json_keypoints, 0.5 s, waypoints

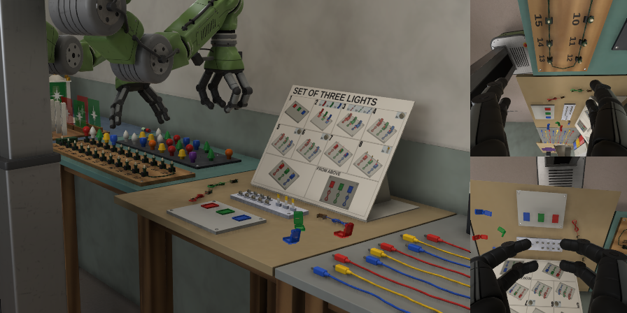R 368 -125 244, 0 0 -100, 0 100 0, 40, tips 18 -32 133, 18 24 131, -18 24 131, -18 -24 131. L 401 261 170, -6 -37 -93, 99 -15 -1, 126, tips 18 74 147, 18 -74 147, -18 -74 147, -18 74 147. Base. Camera -715 -1334 489, 66 72 -21, 73 -68 0
{"right": {"points": [368.6, -124.6, 363.8, 368.3, -154.8, 243.8, 368.3, -94.6, 243.7], "thumb": [18.4, -32.1, 133.5], "index": [18.4, 24.1, 130.6], "middle": [-18.4, 24.1, 130.6], "ring": [-18.4, -24.1, 130.5]}, "left": {"points": [408.6, 305.4, 281.0, 473.6, 250.4, 169.2, 329.1, 271.7, 170.2], "thumb": [18.4, 74.0, 146.6], "index": [18.4, -74.1, 146.5], "middle": [-18.4, -74.1, 146.5], "ring": [-18.4, 74.1, 146.5]}, "base": [0.0, 0.0, 0.000]}

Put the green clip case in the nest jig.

{"right": {"points": [368.8, -124.6, 363.9, 368.5, -149.6, 243.9, 368.5, -99.7, 243.9], "thumb": [18.4, -22.8, 130.0], "index": [18.4, 23.4, 130.3], "middle": [-18.4, 23.4, 130.3], "ring": [-18.4, -23.4, 130.3]}, "left": {"points": [408.4, 305.0, 281.6, 473.9, 250.8, 169.8, 329.3, 271.2, 170.6]}, "base": [0.1, 0.0, 0.000]}
